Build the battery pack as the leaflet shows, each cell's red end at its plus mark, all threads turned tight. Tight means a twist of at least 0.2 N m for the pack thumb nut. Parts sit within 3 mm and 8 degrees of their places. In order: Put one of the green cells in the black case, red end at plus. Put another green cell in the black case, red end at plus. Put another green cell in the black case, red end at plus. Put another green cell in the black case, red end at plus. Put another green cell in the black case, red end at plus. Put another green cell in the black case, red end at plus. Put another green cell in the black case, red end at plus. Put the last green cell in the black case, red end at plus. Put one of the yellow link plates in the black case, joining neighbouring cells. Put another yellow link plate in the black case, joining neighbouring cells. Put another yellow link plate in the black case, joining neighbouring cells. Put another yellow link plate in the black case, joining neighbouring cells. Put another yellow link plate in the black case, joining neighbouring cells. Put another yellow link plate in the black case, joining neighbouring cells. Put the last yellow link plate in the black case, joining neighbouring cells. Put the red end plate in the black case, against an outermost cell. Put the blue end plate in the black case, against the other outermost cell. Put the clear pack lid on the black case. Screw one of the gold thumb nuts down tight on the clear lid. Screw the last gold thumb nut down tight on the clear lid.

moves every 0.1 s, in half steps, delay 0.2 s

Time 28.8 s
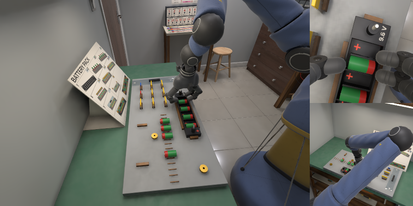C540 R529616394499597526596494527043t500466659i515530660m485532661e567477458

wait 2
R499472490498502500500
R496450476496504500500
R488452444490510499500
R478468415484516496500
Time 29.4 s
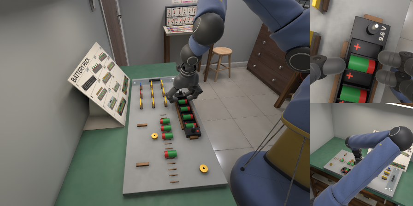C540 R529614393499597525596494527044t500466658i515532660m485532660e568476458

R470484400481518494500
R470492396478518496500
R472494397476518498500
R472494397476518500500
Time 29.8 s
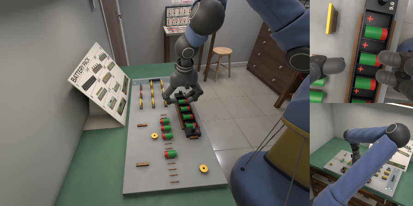C540 R524607377503599516598494517044t500466658i515532660m485533660e566474453

R472496397476518500500
R472496395476520500500
R470496394476520500500
R470496394476518502500e463542490
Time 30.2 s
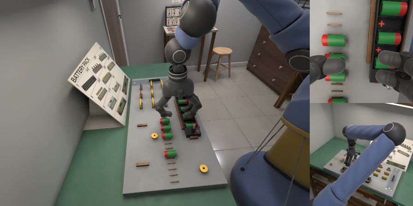C540 R518606354506600500600494505044t500466658i515532660m485533660e559478447

R472496397476518504500
R476502403476518504500
R483516428482514502500
R490530457488508503500
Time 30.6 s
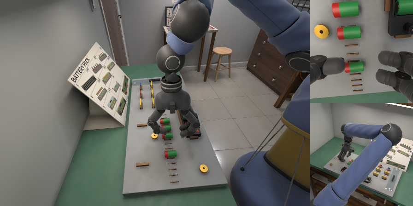C540 R511606331505599483599494491044t500466658i515532660m485533660e552484441

R496522481
R501506494496502502500
hold
hold
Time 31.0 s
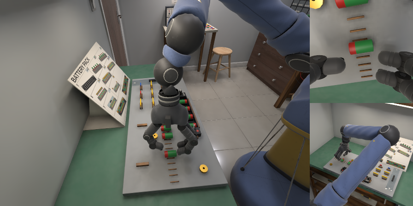C540 R508610320502597475599494485044t500466658i515532660m485533660e547489438

R502510500
R502522498500498500500
R502526498
R504522498t500505500i500496500m500496500
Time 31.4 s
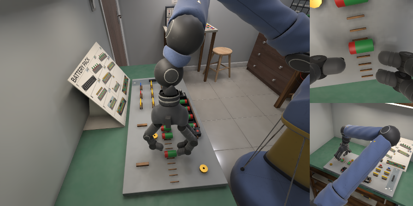C540 R508611320502597474599494484044t500466658i515532660m485533660e547490439

R504512500t500506500i500495500m500495500
R502504500i500495500m500495500
Rt500504500i500495500m500495500
Rt500499500i500499500m500499500
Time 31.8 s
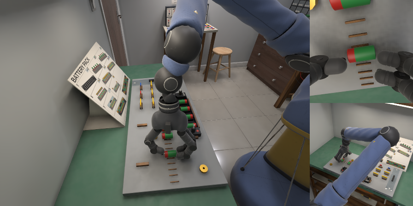C540 R508616320502597474599494485038t500470658i515530660m485530660e545492438

Rt500504498i500494498m500496498
Rt500510495i500490495m500492496
R504494500t500511494i500490495
R508476505t500512495i500488496m500493498
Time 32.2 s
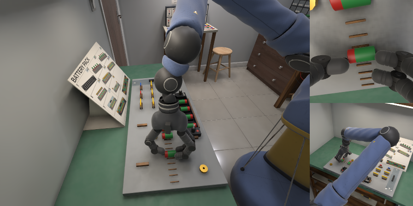C540 R508616320502597474599494485033t500471658i515528660m485526660e545492438

R513456513t500510497m500497500
R526450537t500507498i500488496m500500501e523494551
R540456558t500505498i500488495m500502501e529504575
R549470575t500503499i500490496m500503502
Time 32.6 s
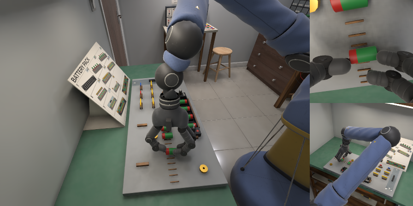C540 R509612322502597474599494485027t500474658i515530662m485518656e547490440

R554480580t500501499i500491497m500504502
R554486580t500500499i500493497m500504502
R554490580t500500499m500504501
R554494580i500495498e535540590
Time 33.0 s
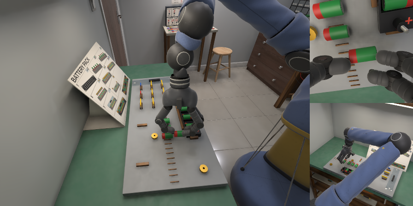C540 R518606336501596473599495485029t500473659i515529661m485520658e555492458

R551498575i500496499e530550583
R537514554e518542558
R521526528t500503499i500496498
R511520509t500504499i500495498m500499500
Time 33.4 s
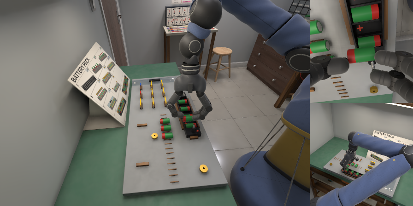C540 R529605353501596473599495485032t500471659i515527661m485524659e563500478

hold
Ri500494498m500498500
Rt500505498
R502498500
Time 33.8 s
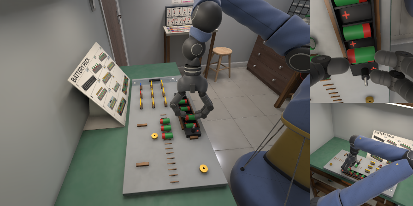C540 R532609357502597474599494486031t500471659i515528661m485523659e564503481

R500512500500498500500t500504499
R500524502500496500500m500501500
R502526502500496500500t500503499i500495498
R504522500t500502499i500496498
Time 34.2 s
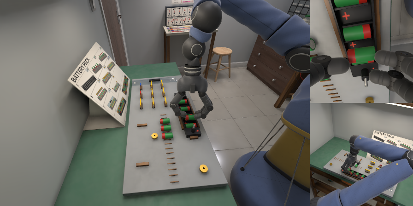C540 R532610357502597474599494486031t500472659i515528661m485522659e563503481

R504512498t500501499i500499499m500499500
Rt500499500i500501500m500500499
Rt500498500i500502500m500502500
Rt500496500i500504500m500504500
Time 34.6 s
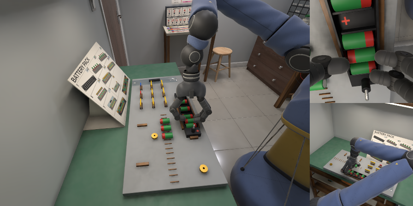C540 R532615357503597474599494488031t500472659i515528661m485523659e562505481

Rt500494500i500505500m500509501
Rt500496500
hold
Ri500500499
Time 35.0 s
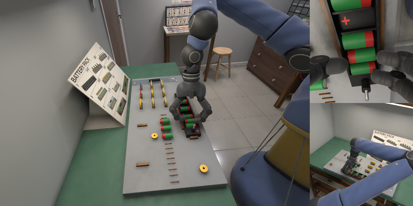C540 R532615357503597474599494488038t500468659i515531661m485526659e562505481

hold
hold
R494470495504496500500
R485446490510492501500e497456466
R470448477520484500500e476440419
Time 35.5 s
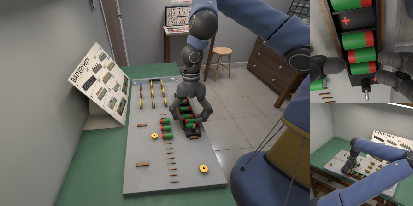C540 R532615357503597474599494488043t500466659i515532660m485532660e562505481

R453466467528476499500e454440377
R444478462534472499500e444450356
R448488463534472501500e448462354
R451498465532472503500e461460351
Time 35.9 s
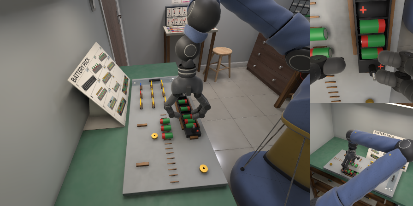C540 R525606354505599487600495499043t500466659i515532660m485532660e557493464

R451502467532474505500e473456347
R455508467531474507500e481464351
R462524474525478509500e483484374
R474530483517484508500
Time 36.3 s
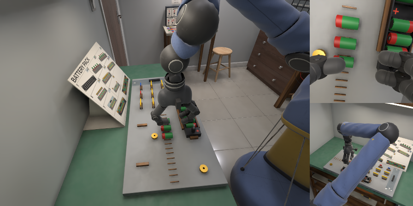C540 R511606346504599515598493520043t500466659i515532660m485532660e548481424

R487518493
hold
R504496502
hold
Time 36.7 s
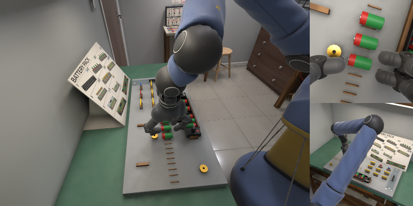C540 R506611343499597525596494529043t500466659i515532660m485532660e547481413

R502496498502500500500
R502498498
R502508498
R502518500
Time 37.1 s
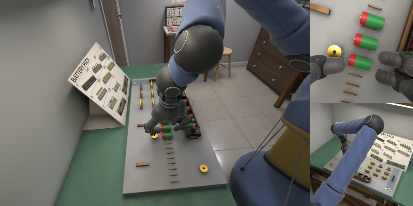C540 R506611343498597526596494529043t500466659i515532660m485532660e547480412

R502522500
R502522498t500504499i500498500m500498500
R502514498t500507499i500495500m500496500
R502506500m500496500
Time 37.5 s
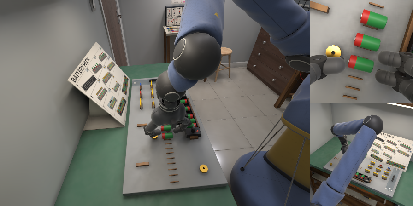C540 R506614343498597526596494528043t500466659i515532660m485532660e546482412

Rt500504500i500495500m500496500
Rt500499500i500499500m500500501
Rt500504498i500496499m500495499
Rt500510495i500492496m500491496
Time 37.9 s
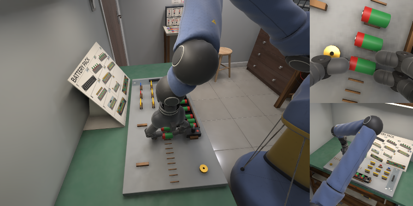C540 R506617343498597526596494529034t500472658i515528660m485529660e545483411

R502496498
R508480505t500512495i500492497m500488496
R513460513t500510496i500496500
R531454535t500508497i500499501m500488496e517486548
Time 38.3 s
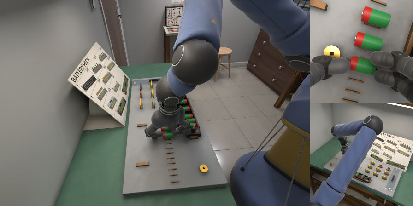C540 R506616343498597526596494529029t500473658i515520657m485530660e545483411

R550466559t500506498e519492572
R561480574t500504498i500503501m500490496e522498585
R564486579t500502499i500504502m500491497
R564490579t500501499i500505502m500493497e539480572
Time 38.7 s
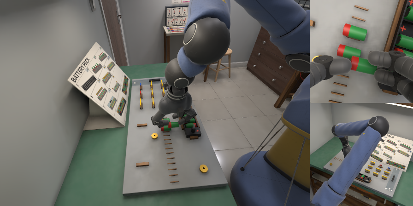C540 R514609353498597526596495529027t500474658i515518657m485530661e549480422

R565490577t500501500e546474567
R554494562t500501499i500503501m500495498
R538504544t500501499
R518506522m500496499
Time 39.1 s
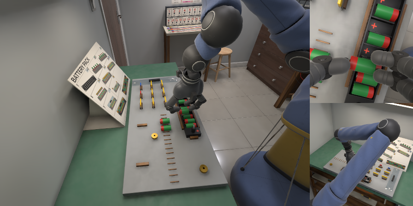C540 R527607369497597525596495529030t500472659i515523659m485529661e558476439

R507502507t500502499
Rt500503499m500495499
Ri500499500m500495498
R502498500t500504499
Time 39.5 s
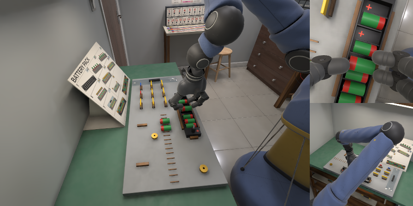C540 R530609374498597526596494529031t500472659i515524659m485528661e560476445

R502510500t500504498
R504524500500502500500
R504528498
R502524498t500503499
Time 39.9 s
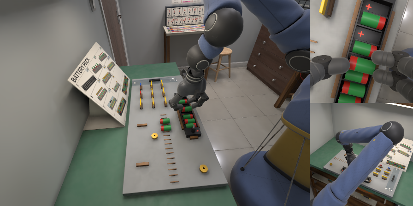C540 R530610374498597526596494529031t500472659i515523659m485528661e559477445

R502514498t500501499m500498499
Rt500499500i500501500m500501500
Rt500498500i500502500m500502500
Rt500496500i500504500m500504500
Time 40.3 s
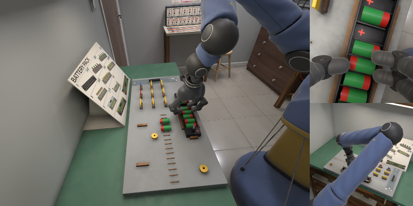C540 R530615374499597526596494528031t500472659i515523659m485528661e557479443

Rt500494500i500508500m500506500
Rm500503500
Ri500506501
Rt500499500
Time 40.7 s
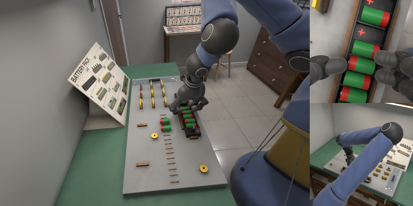C540 R530615374498597526596494528042t500467659i515529659m485533661e557479444

Rm500499499
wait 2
R498478496
R491458489
R471454473
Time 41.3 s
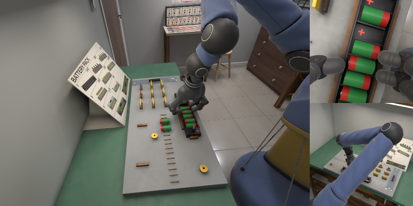C540 R530615374499597526596494528044t500466659i515532660m485532660e557478444

R450462455
R435476443e478494435
R432490441e473504431
R433498443500498502500e473508431
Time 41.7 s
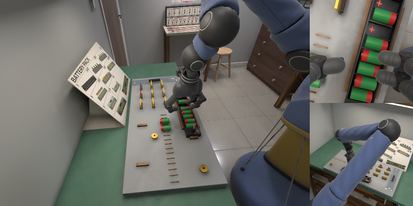C540 R524607368498597526596494528044t500466659i515532660m485532660e558475438

R439504446e474512435
R458514462
R478526480
R493518493
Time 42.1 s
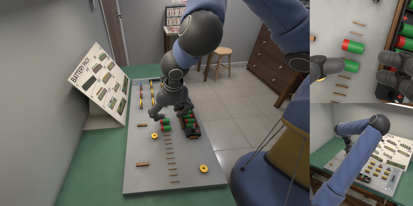C540 R509607356499596526596493528044t500466659i515532660m485532660e553475422

hold
R504496500
hold
hold
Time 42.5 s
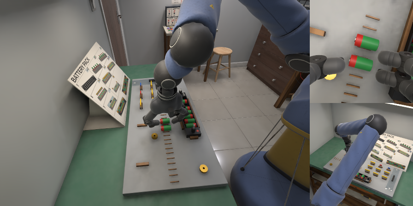C540 R505611353498597526596494528044t500466659i515532660m485532660e551477419

R502508498
R502520498
R504524498
R504520500t500506500i500496500m500496500
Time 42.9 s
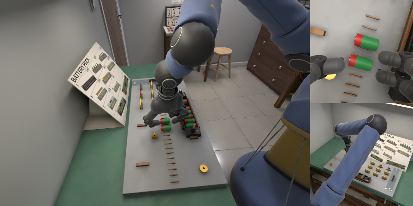C540 R505612353498597526596494529044t500466659i515532660m485532660e550478418

R504512500t500507500i500495500m500495500
R502504500i500495500
Rt500504500i500495500m500495500
Rt500502498i500497499m500497499
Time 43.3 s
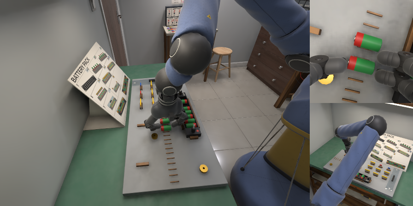C540 R506617353498597526596494529035t500471659i515529660m485529660e548480418

Rt500508496i500493497m500492497
Rt500512493i500491495m500489495
R504494500t500510495i500494497m500490496
R509474507t500510496i500496499m500488496
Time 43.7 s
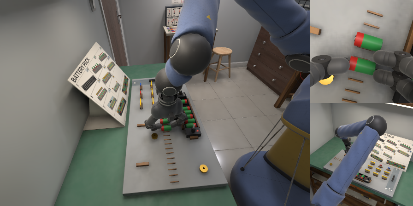C540 R505617353498597526596494529031t500472658i515523659m485529660e548480418

R518454520t500508497i500499501m500488496
R537454548t500506498i500501501m500489496
R553466574t500504498i500503501m500490496e525494587
R562478587t500502499i500504502m500492497e528504599
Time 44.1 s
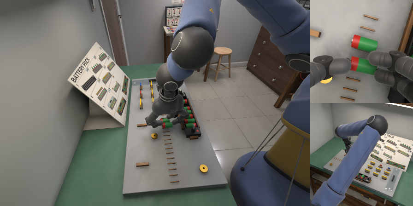C540 R508611357498597526596495529027t500474658i515518657m485530661e553476425

R563484589t500501499i500504502m500493497e530508598
R563486589t500501500i500503502
R560486584t500501500i500503501m500495498
R548502563e531500555
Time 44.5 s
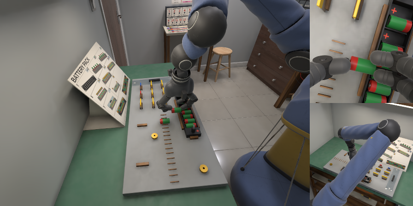C540 R519607373497597525596495529029t500473659i515521658m485529661e558476442

R530514539e522488518
R514512518e510488499
R506502505t500502498
Rt500503498i500499500
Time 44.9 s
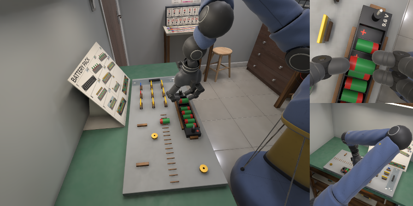C540 R529608387497597525596495529031t500472660i515524659m485528660e566476456

Rm500495498
R504498500t500505498i500498499m500494498
R504512498500502500500
R502524498
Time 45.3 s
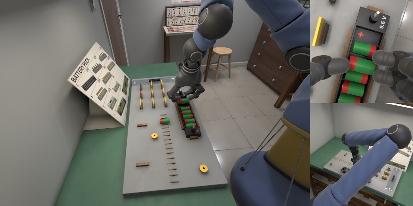C540 R529609388498597526596494529031t500472659i515524659m485528660e567475455

R502528498i500499500
R504522500t500503499m500495498
R504512500t500501499m500498499
Rt500499500i500501500m500501500
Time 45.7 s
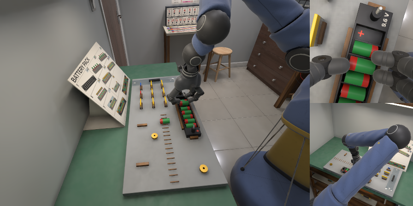C540 R529613387498597526596494528030t500472659i515522659m485528661e564477454

Rt500498500i500503500m500503500
Rt500496500i500505500m500504500
Rt500494500i500509501m500505500
Rm500502500
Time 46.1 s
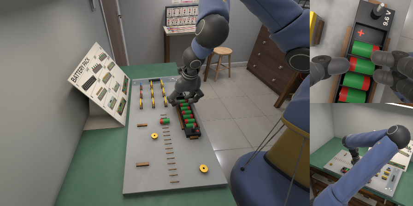C540 R530615387498597526596494528032t500471659i515523659m485529661e563478454

hold
Rt500499500
Ri500502500
Rm500500499
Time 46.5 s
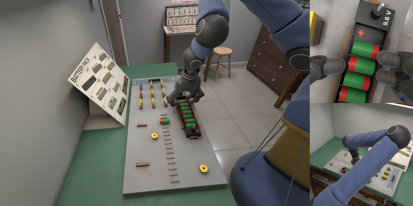C540 R529615387498597526596494528043t500466659i515531660m485533661e563478454

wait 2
R499476494498504500500
R491458487494508497500
R471460469482516496500
R453474449470526495500
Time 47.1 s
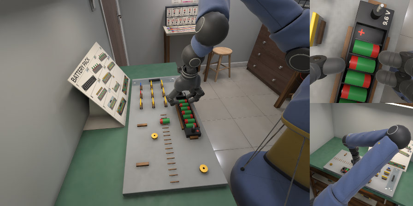C540 R529612386499597525596494526044t500466659i515533660m485533660e564477454

R442492438464530494500
R438504435462532496500
R438508433460534500500
R442506436462534502500e480588560
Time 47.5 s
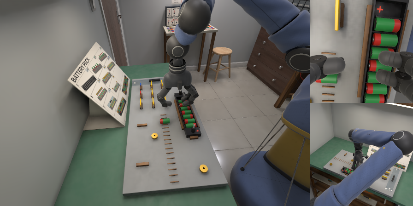C540 R518609375506600504599494509044t500466659i515533660m485533660e564483462

R455504447468528503500
R468502463476520504500
R484500478485510505500
hold
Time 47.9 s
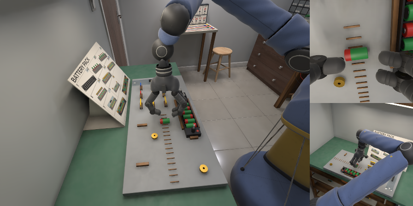C540 R507610362504598478599493488044t500466659i515533660m485533660e559497471

hold
hold
hold
hold
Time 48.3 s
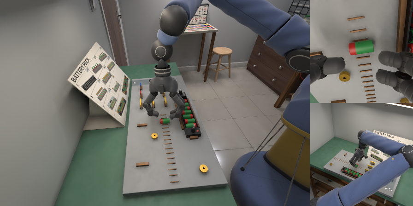C540 R505611360502597474599494485044t500466659i515533660m485533660e559501474

hold
R504498500
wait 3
R502510496
R502520496
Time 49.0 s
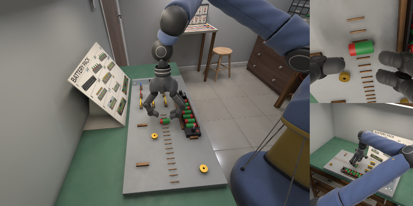C540 R505611360502597474599494485044t500466659i515533660m485533660e559501475

R502524496
R502520498t500506499i500496500m500496500
R502512498m500495500
Rt500506499i500495500
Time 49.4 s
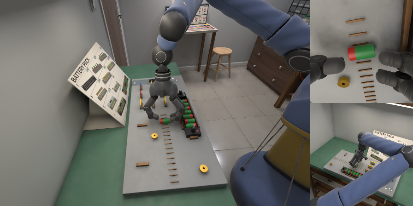C540 R505615360502597474599494485044t500466659i515533660m485533660e558502474

Rt500504500i500495500m500495500
R502496500t500498500i500500501m500500501
R502498500t500504498i500496499m500496499
Rt500510495i500491496m500492496
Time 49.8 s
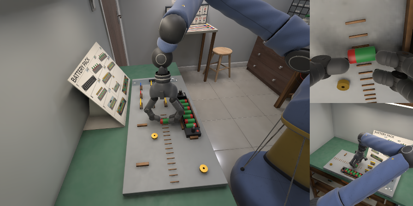C540 R505617360502597474599494485033t500471659i515529660m485527660e557503473

Rt500509496i500492496m500493496
R504494500t500511496i500489496m500493498
R509474509t500511496i500487496
R518454522t500509497i500487496
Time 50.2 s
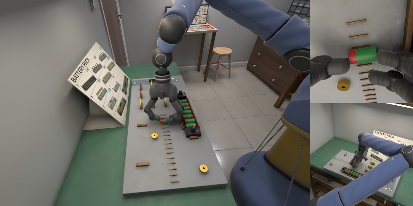C540 R505617360502597474599494485029t500473658i515530660m485520657e558503474

R535456550t500507497i500488496m500500501
R549470575t500504498i500490496m500502501e544546583
R552484584t500502499i500492497m500504502e543566589
R548490577t500501499i500493497m500504502e539570576
